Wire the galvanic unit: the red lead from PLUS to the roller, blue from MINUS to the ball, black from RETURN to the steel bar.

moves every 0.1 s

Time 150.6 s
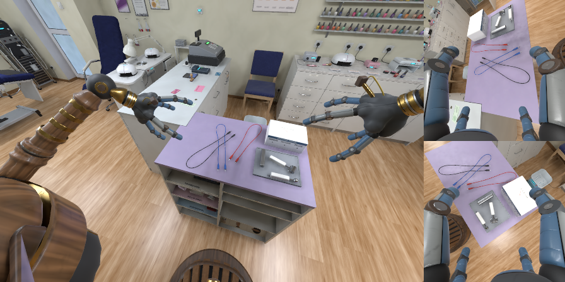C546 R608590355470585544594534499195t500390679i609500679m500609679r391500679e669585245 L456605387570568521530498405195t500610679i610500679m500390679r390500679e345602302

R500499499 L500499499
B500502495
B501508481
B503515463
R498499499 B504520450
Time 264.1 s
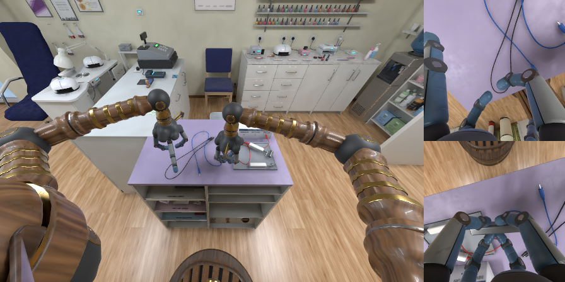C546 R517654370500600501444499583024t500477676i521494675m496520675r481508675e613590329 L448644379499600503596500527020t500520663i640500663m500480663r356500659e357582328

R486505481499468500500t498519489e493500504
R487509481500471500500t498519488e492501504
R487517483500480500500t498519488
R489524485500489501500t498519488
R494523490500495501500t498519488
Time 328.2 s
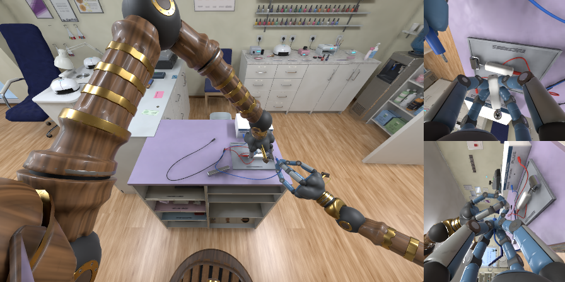C546 R576640352442499582442571460004t500491679i510500678m500515680r487500680e666590217 L559648383522592531440538430023t500523677i520491674m506480675r480507675e467511349

R476515501 L500498503488498510500e493530518
R475516501500499500500 L500498503487498510500
R477515506 L500497504486499511500e499539518
R480512514e490532513 L502496505485501511500e500549520
R485508517 L501498505487501508500e503544515
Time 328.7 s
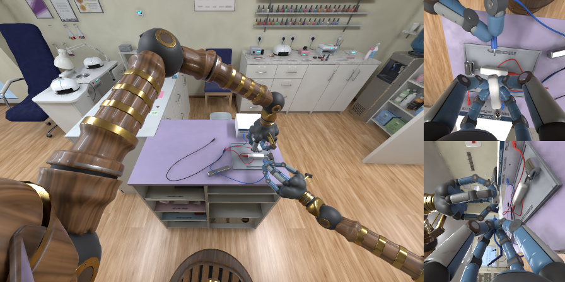C546 R564649356442499581442571459004t500491679i510500678m500515680r487500680e661608220 L560647385503600506436506424023t500523677i520491674m506480675r480507675e465529358

R492503512t500509494i489500493m500485492r514500492 L499498504492500505500
R497499505t500510494i487500492m500484491r515500491 L499497503496500502500
Ri489500493m499486492r514500492
R499499499t500508495i490500494m499487493r512501493
hold
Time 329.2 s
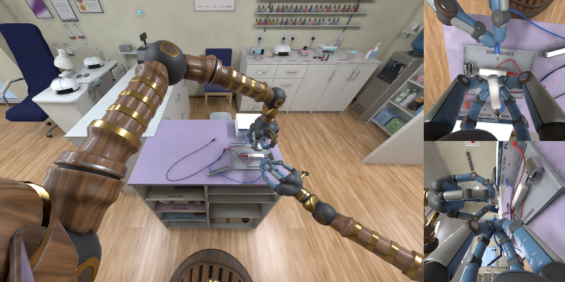C546 R563649359442500581443571459004t500491679i510500678m501515680r487499679e660612222 L560646385500600500436500424023t500523677i520491674m506480675r480507675e466536360

hold
Rt500508496i490500495
hold
L499499500
hold
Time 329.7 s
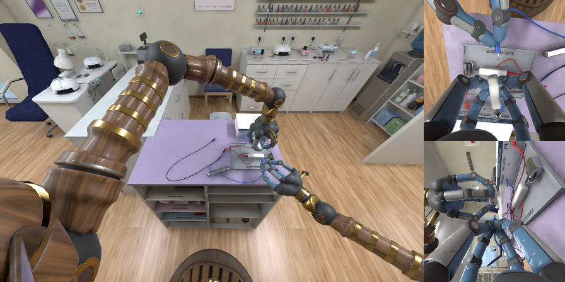C546 R563649359442500581443571459004t500491679i510500679m501515680r487499679e660612222 L560647386500600500436500423023t500523677i520491674m506480675r480507675e466536360

hold
hold
R501498503
R503498508501500500500
R504498513502499500500
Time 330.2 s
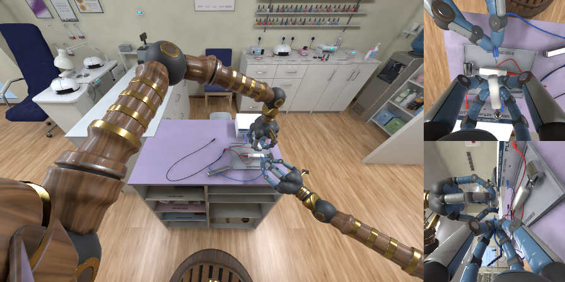C546 R564649362441499581443571459004t500491679i510500679m501515680r487500679e660611224 L560647386500600500436500424023t500523677i520491674m506480675r480507675e466536360

R505499515503499500500
R502499511
R500499505
R499498501
Lt500482490i478511487r522490486
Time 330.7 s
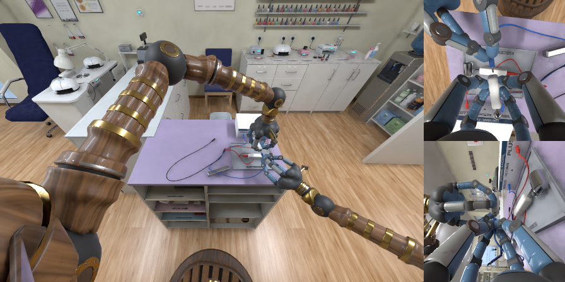C546 R565649366441497580443572461004t500491679i510500679m501515680r487499679e662609231 L560647386500600500436500424023t500523677i520491674m506480675r480507675e466536360

hold
hold
hold
R499500501501501501500
R499500502
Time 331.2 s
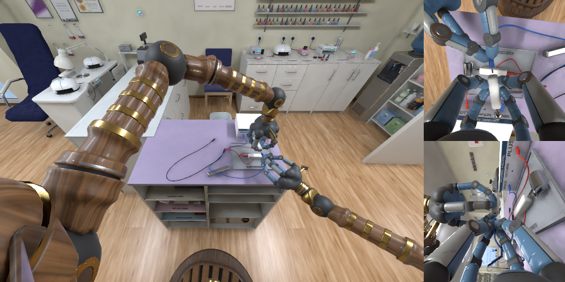C546 R566649366441496581442572462004t500491679i510500679m501515680r487499679e661610231 L560647386500600500436500424023t500523677i520491674m506480675r480507675e466536360

R499499502500501500500
R498499502
R498499501
R498499502
R498499503
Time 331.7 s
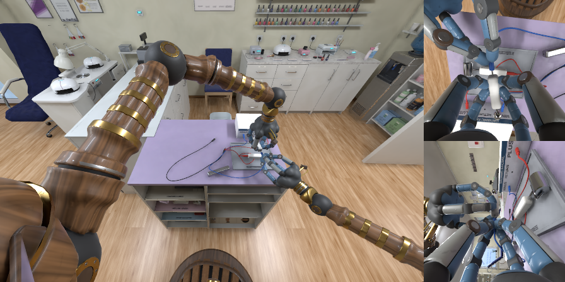C546 R565649368442496581442572462004t500491679i510500679m501515680r487499679e661612231 L560647386500600500436500424023t500523677i520491674m506480675r480507675e466536360

R498499503
R498498502
R498498502
Rt500509495i489500493m499486492r513500493 L499499498
Rt500510494i487500492m499484491r515500491
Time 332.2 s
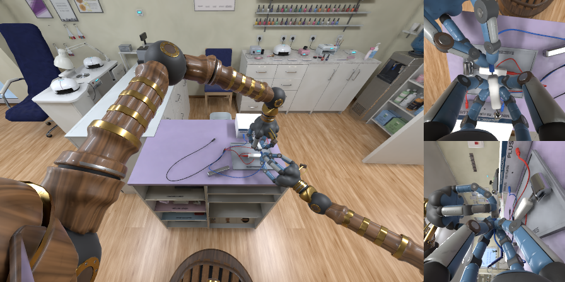C546 R565649369442496581442572462004t500491679i510500678m501515680r487499679e660612232 L560647386500600500436500423023t500523677i520491674m506480675r480507675e466536360

Rt500511493i486500491m499483490r516501490
hold
hold
R498499502t500511494
R498499504
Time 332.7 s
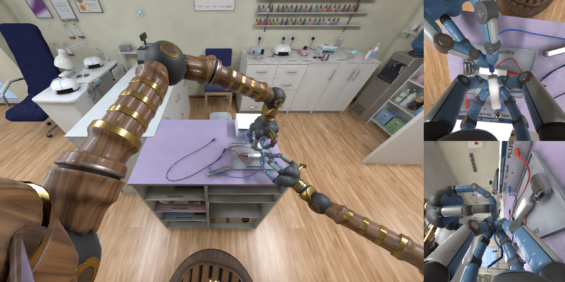C546 R565649370442496581442572462004t500491679i510501678m501514679r487499679e660612233 L560647386500600500436500423023t500523677i520491674m506480675r480507675e466536360

R497498505e498505506
R497498506
R497499506
R497499506
R497498506
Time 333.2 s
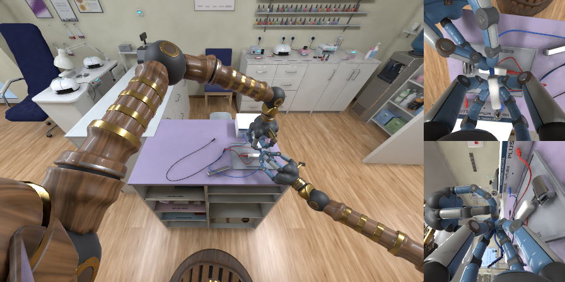C546 R565649372442496581442572462004t500492679i510501678m500515679r487500679e660613234 L559646387500600501436501423023t500522677i519490674m506480675r480507675e466536360

R497498507r516500491 Li479512487m497523486r523490485
R497498508
R497498508
R497499507
R497499506
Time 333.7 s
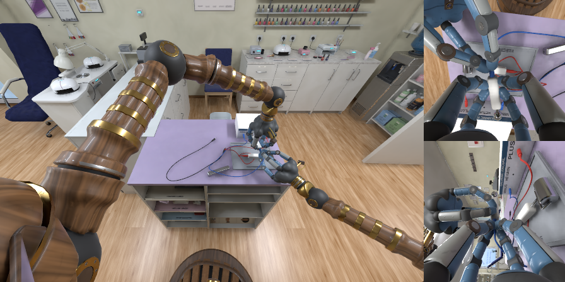C546 R564649374442496581442572461004t500492679i510502678m500515679r487500679e660613236 L559646388500600501436501423023t500522677i519489674m506479675r480506675e466535360

hold
Lt499484491i479514487m497524485
R498498499
R499499495
R499499492
